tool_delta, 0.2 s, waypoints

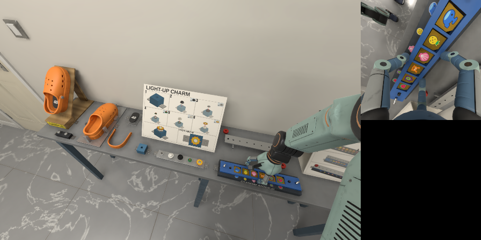R 363 689 270, 0 100 -1, 25 1 97, 77, tips 0 -36 150, 43 29 146, -43 30 147. Base. Camera 730, 0 76 65, 100 0 0

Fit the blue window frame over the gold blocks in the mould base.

R500500502500500500485t500512497i499493500m500493500 B500500500
